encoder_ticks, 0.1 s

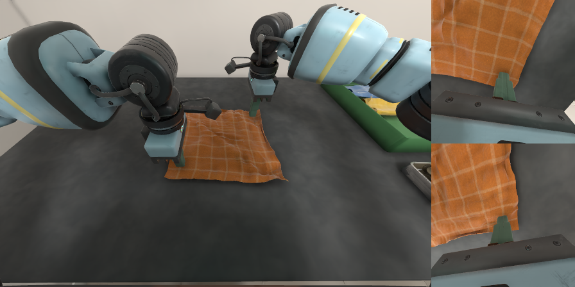R joints 138 20 -93 69 -81 94 -41, 639 -121 25, 0 0 -100, 100 0 0, 0. L joints 136 30 -84 116 -80 95 -3, 446 86 25, 1 -1 -100, -100 0 -1, 0. Torso joints 217. Base. Head 0 49. Camera 250 0 312, 66 0 -75, 0 -100 0
3621,2270,992,2832,1122,3115,1584,0,3592,2387,1094,3366,1136,3133,2015,0,217,0,0,2048,2049,2602

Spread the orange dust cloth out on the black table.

3611,2271,989,2835,1116,3105,1584,0,3580,2388,1087,3371,1122,3125,2016,0,217,0,0,2048,2049,2600
